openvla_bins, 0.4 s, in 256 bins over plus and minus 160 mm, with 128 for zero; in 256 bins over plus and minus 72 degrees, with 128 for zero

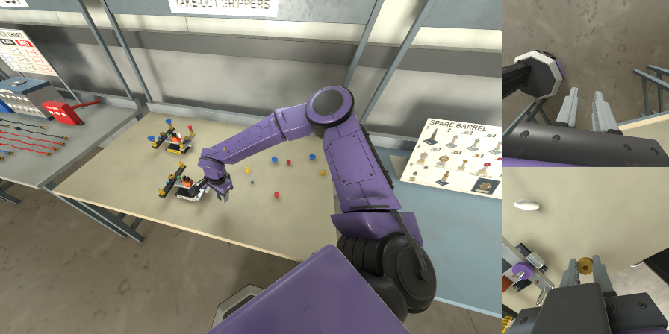R -114 120 664, 1 67 75, 79 45 -41, 25. L -522 321 313, 0 67 74, -72 -52 46, 26. Base. Head -30 48. Camera 669, 0 -66 -75

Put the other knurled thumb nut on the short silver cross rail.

76 84 139 128 109 108 1 128 128 128 128 128 128 71 128 128 128 128 128
